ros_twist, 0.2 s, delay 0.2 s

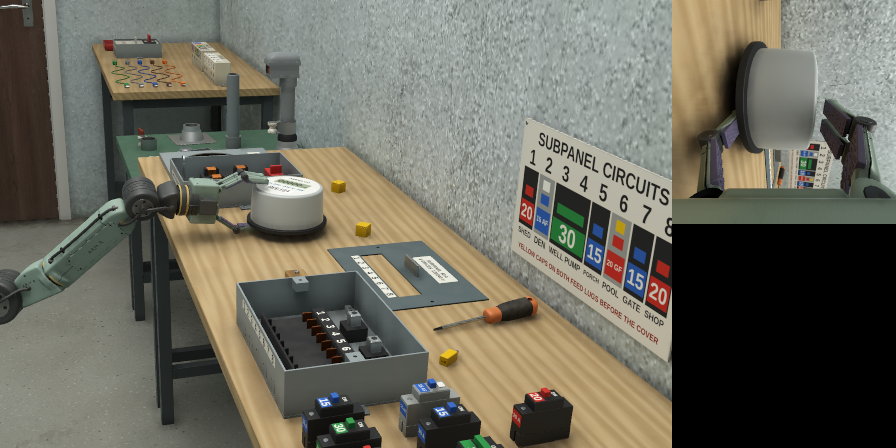R 893 -401 886, 95 -30 -12, 12 -4 99, 94. Base. Camera -62 -1856 1473, 59 73 -34, 79 -62 3

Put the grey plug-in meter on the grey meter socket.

twist: {linear: {x: 0.000, y: 0.000, z: 0.000}, angular: {x: 0.00, y: 0.00, z: 0.00}}
gripper: {position: 0.094}
cmd_vel: {linear: {x: 0.000, y: 0.000}, angular: {z: 0.00}}
